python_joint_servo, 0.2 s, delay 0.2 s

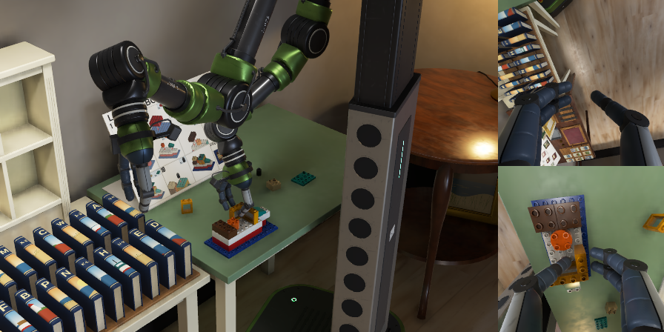R joints -67 17 50 36 -73 75, 209 201 824, 9 -5 -99, 93 -35 10, 27, tips 0 -23 145, 12 21 147, -12 22 146. L joints 80 31 97 -35 -102 -136, 114 782 1227, 0 0 -100, -77 64 0, 28, tips 0 23 145, 12 -22 147, -12 -21 146. Torso joints 831. Base. Camera -534 1718 1967, 36 -78 -51, -91 -42 1
right.servo_j([-1.165, 0.293, 0.866, 0.630, -1.270, 1.308])
right.gripper.move(0.027)
right.move_thumb(0.000, -0.023, 0.145)
right.move_index(0.012, 0.021, 0.147)
right.move_middle(-0.012, 0.022, 0.146)
left.servo_j([1.402, 0.542, 1.691, -0.604, -1.784, -2.368])
left.gripper.move(0.028)
left.move_thumb(0.000, 0.023, 0.145)
left.move_index(0.012, -0.022, 0.147)
left.move_middle(-0.012, -0.021, 0.146)
torso.move(0.831)
base.move(0.000, 0.000, 0.000)

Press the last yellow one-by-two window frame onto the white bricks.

right.servo_j([-1.119, 0.301, 0.963, 0.585, -1.527, 1.143])
right.gripper.move(0.024)
right.move_thumb(0.000, -0.022, 0.145)
right.move_index(0.012, 0.020, 0.147)
right.move_middle(-0.012, 0.023, 0.146)
left.servo_j([1.402, 0.543, 1.690, -0.604, -1.783, -2.368])
left.move_middle(-0.012, -0.022, 0.146)
